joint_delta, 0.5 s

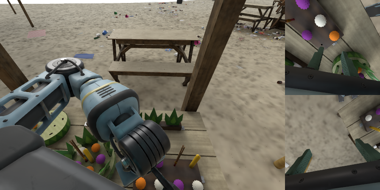R joints 9 118 31 128 -57 86 -132, 325 -327 336, 0 0 -100, 0 100 0, 110. L joints 105 24 -93 140 -97 97 -9, 264 90 147, 7 10 -99, -82 57 0, 44. Torso joints 464. Base. Head 23 42. Camera 154 32 569, 68 29 -67, 39 -92 0

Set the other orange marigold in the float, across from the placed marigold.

R499500500500499499500500 L441476432476398477511500 B500500500
